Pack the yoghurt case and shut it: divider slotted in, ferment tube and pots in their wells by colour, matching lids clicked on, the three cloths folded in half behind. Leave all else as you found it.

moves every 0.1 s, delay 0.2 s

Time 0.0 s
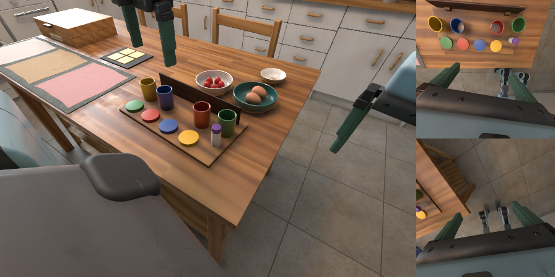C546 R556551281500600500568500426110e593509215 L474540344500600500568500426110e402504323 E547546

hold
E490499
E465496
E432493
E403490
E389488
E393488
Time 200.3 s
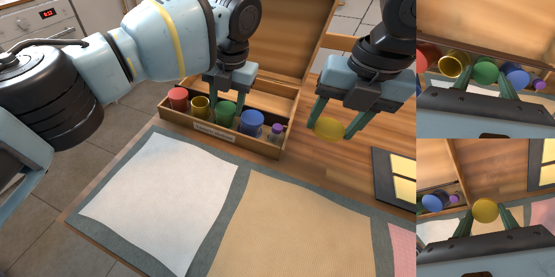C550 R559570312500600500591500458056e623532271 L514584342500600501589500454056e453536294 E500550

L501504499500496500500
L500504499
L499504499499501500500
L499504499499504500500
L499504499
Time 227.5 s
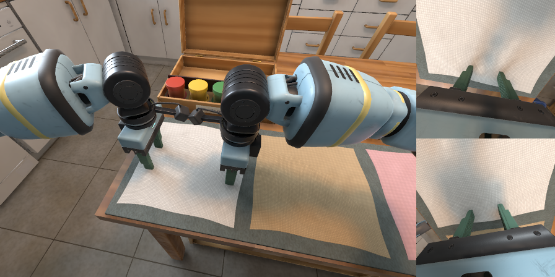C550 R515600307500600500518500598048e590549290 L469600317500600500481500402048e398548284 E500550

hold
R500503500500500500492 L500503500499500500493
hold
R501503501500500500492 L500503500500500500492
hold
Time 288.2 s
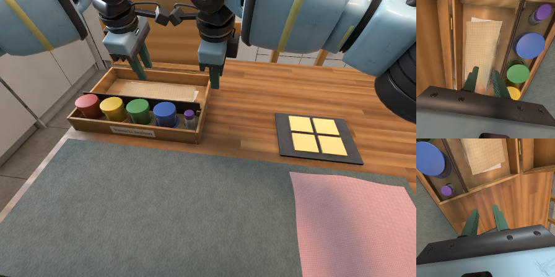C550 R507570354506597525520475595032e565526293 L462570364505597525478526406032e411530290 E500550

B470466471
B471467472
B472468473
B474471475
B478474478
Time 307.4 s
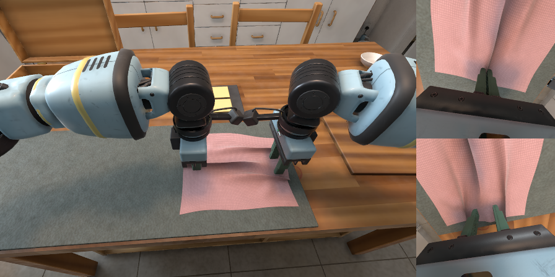C550 R542600311500600500495500600026e612544280 L496600310500600501503501400002e419545293 E500550

hold
R500503501500500500492
hold
R500504501
hold
R500503501500500501494
hold
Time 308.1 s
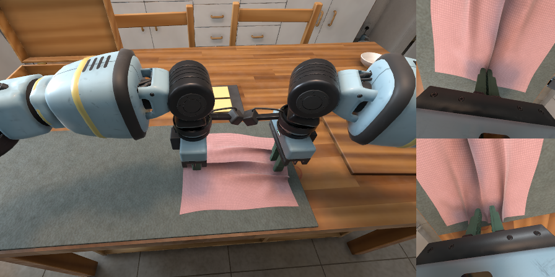C550 R542600312500600500495500600019e612544280 L496600310500600501503501400002e419545293 E500550

R501504500
hold
R501504501500500500493
R501504501500500499493
hold
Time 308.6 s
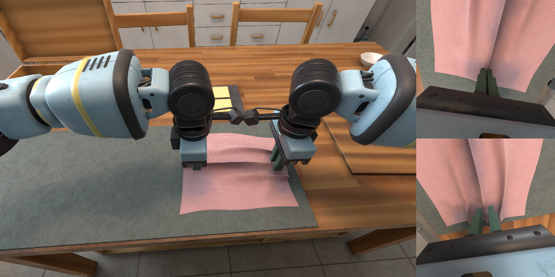C550 R542600311499600500495500600006e613545279 L496600310500600501503501400002e419545293 E500550

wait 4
R501503501
hold
R501504500500501500495
hold
hold
hold
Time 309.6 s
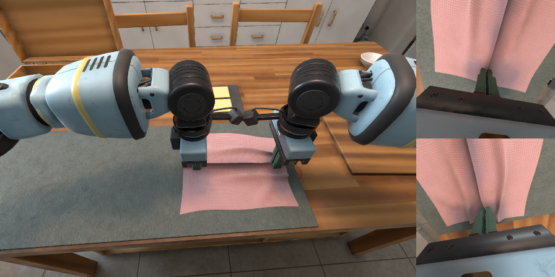C550 R542600311500600500495500600002e613545279 L496600310500600501503501400002e419545293 E500550

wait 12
R501499500 L499499499
R501493500 L499493499
R500486501 L499486500
R500482500 L499482500
R501480500 L500481500
R501481500 L500480500
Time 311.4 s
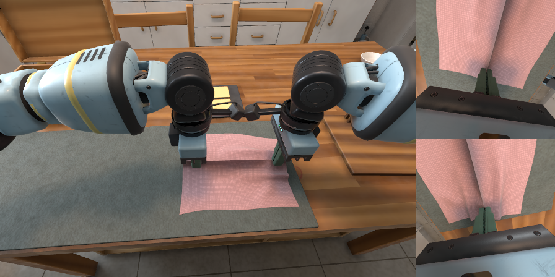C550 R542595311500600500496500600002e612542279 L495595309500600500503500400002e419542293 E500550

R501481500 L500480500
R500481500 L500481500
R500481500 L500481500
R500480500 L500481500
R500481500e499487500 L500481500
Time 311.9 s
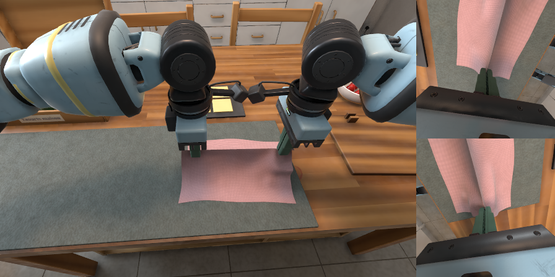C550 R542584311500600500496500600002e612538280 L496584310500600500503500400002e420537293 E500550

R500481500 L500481501
R500481500 L500481500
R500481500 L500481500
R500481500 L500480500e501486499
R500481500 L500481500
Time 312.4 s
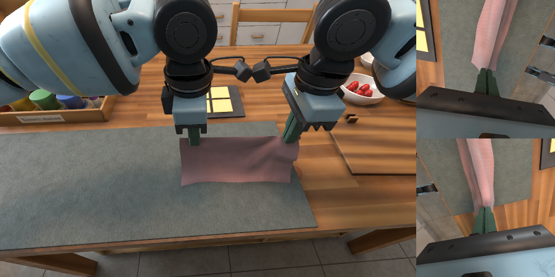C550 R542574311500600500496500600002e611532280 L496574310500600500503500400002e421532293 E500550

R500481500 L500481500
R500480501 L500481500
R500481500e497488500 L500481500e501483498
R500481500e499482498 L500481500e501476495
R500481500500499500500e499479496 L500480500e501481496
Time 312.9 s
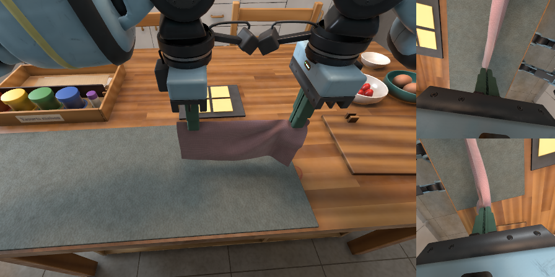C550 R542563311500600500496500600002e610527280 L496563310500600500503500400002e422524292 E500550

R500482500e498483497 L500482500e501487497
R500486500 L500486501e501492498
R500490500 L501491500
L500496500
R500499500
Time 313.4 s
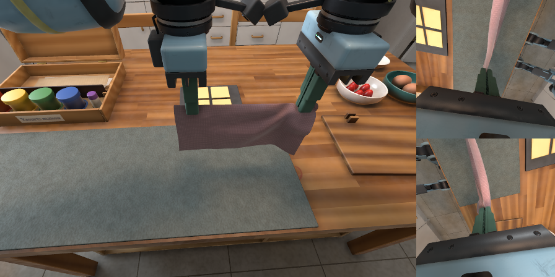C550 R542555312500600500495500600002e609520279 L496555310500600500503500400002e422517290 E500550

L500500500
hold
hold
hold
hold
hold
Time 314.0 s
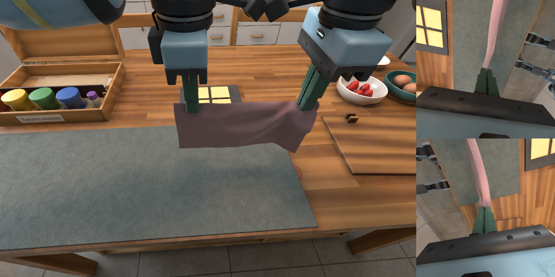C550 R542554312500600500495500600002e609519279 L496554310500600500503500400002e423517290 E500550

hold
R499500501 L499500501
R496499506501501500500 L496499508501501500500
R492499512503502500500 L492498516503502499500
R488498518505503500500 L488498522505502499500
R485497523506503499500 L485498526506503500500
R484497524506503499500 L484497529506503500500
R484497524506503500500 L484497530506503499500
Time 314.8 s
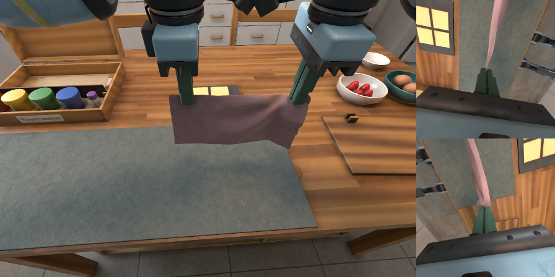C550 R538554318500600505498495600002e603518282 L492554317501600505500505400002e420518290 E500550

R485497524506504500500 L485497529506503499500
R485497524506504500500 L485497528506503500500e493497497
R484497524506503499500e480494506 L485497528506503500500
R484497523507503499500e479493506 L484496529507503500500
R484496523507503500500e481495505 L484496529507503499500
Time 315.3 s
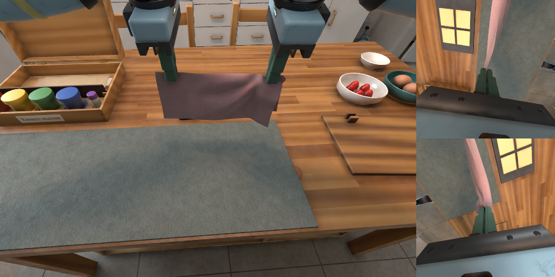C550 R530552331502599515505485599002e592516286 L483552333502599515494516401002e416517289 E500550

R485497524506503500500e480497505 L484497529506504499500
R485497524506504500500e478496505 L485497529506504500500
R484497524506504500500 L485497529506503500500
R485497524506503499500 L485497529506503499500
R485497524506503499500 L484497529506503499500
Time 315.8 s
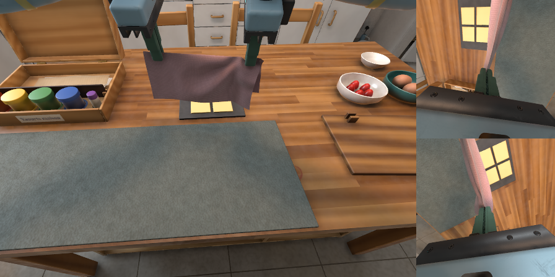C550 R521550344504597526511474596002e581514289 L475550349504596526488526404002e414518288 E500550

R484497524507503500500 L484496529506503500500
R485496523507503500500 L485496529507503500500
R485496523506504499500 L485496529507503500500
R485497523506504499500 L485496527506503499500
R489498518505503500500 L488497521505502499500
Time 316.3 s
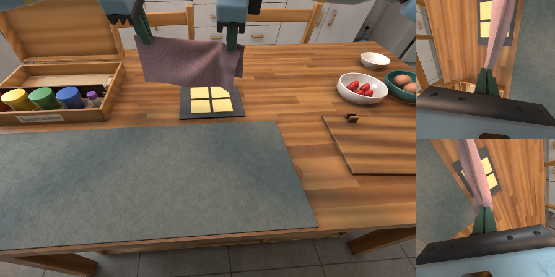C550 R513548357507593536516464592002e566514291 L467549365507593536483537409002e414520289 E500550

R493498512504501500500 L492499514504501500500
L497499507
R500500501
R501500500500501500500
L499500500
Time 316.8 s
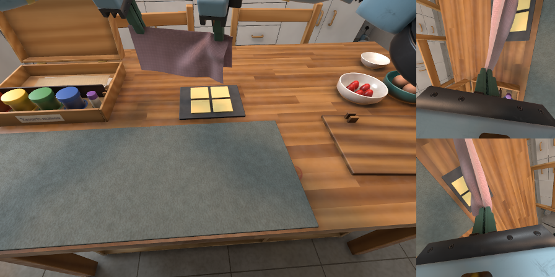C550 R508548364509591541518458589002e559514291 L462548373509591541480542412002e415520289 E500550

hold
hold
B502502502
B505507506
B510513510
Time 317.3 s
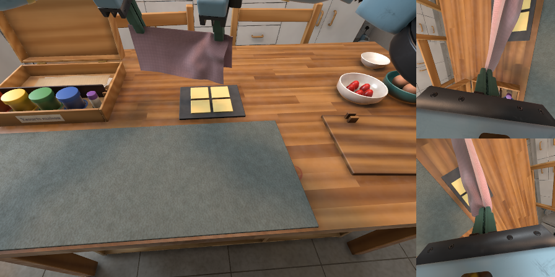C550 R508548364509591541519458589002e559514291 L462547373509591541480542412002e415520289 E500550

B515519515
B519523519
B522527522
B524531525
B526534527
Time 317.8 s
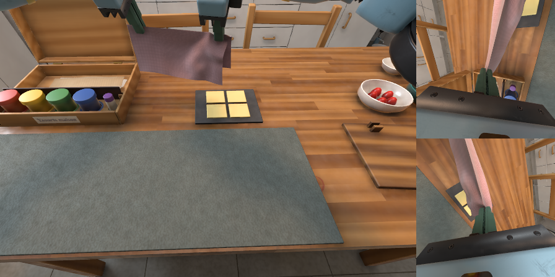C550 R508548364509591541519458589002e557514293 L462547373509591541480542412002e413520290 E500550

B527536529
B528536530
B528536530
B527535528
B525533526
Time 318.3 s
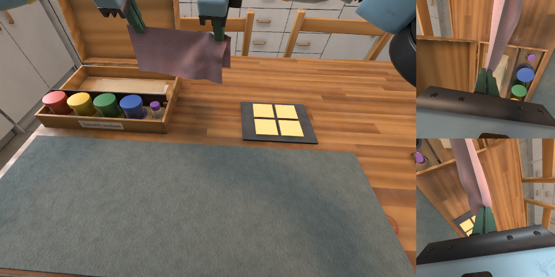C550 R508548364509591541519458589002e556514293 L462547373509591541480542412002e412520290 E500550

B523530524
B520526521
B517521518
B513516514
B509511509
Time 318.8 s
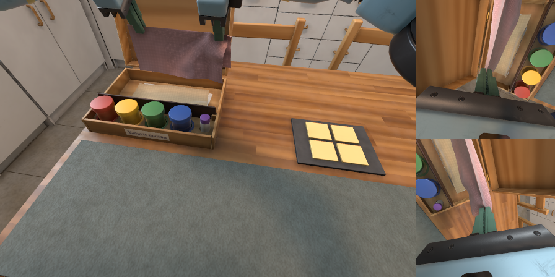C550 R508548364509591541519458589002e558514292 L462548373509591541480542412002e414520290 E500550

B504505504
hold
hold
hold
hold
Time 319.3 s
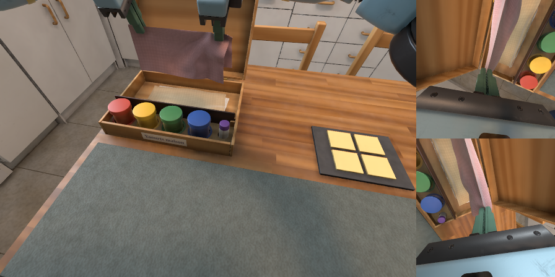C550 R508548364509591541519458589002e559514291 L462547373509591541480542412002e415520289 E500550

hold
R500500500
hold
hold
hold
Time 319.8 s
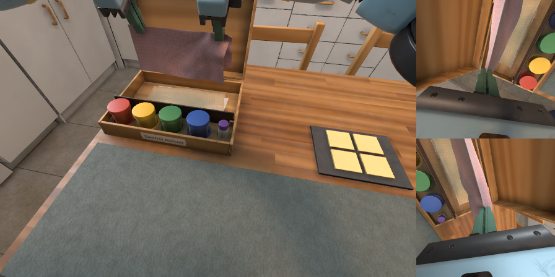C550 R508548364509591541519458589002e559514291 L462547373509591541480542412002e415520289 E500550

L500500500
hold
hold
hold
hold
